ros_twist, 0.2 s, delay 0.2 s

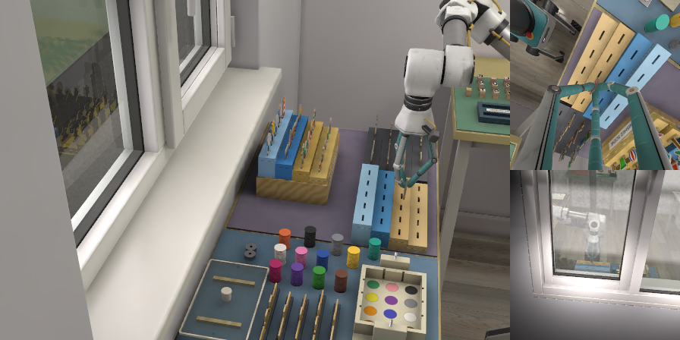R 518 65 74, 0 -1 -100, 100 10 0, 0, tips 0 -7 200, 4 4 199, -4 4 199. Base. Camera 453 1395 937, 26 -80 -54, -95 -31 0

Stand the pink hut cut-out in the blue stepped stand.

twist: {linear: {x: -0.001, y: -0.001, z: -0.007}, angular: {x: 0.00, y: 0.00, z: 0.00}}
gripper: {position: 0.012}
thumb: {thumb_x: 0.000, thumb_y: 0.000, thumb_z: 0.000}
index: {index_x: 0.000, index_y: 0.000, index_z: 0.000}
middle: {middle_x: 0.000, middle_y: 0.000, middle_z: 0.000}
cmd_vel: {linear: {x: 0.000, y: 0.000}, angular: {z: 0.00}}
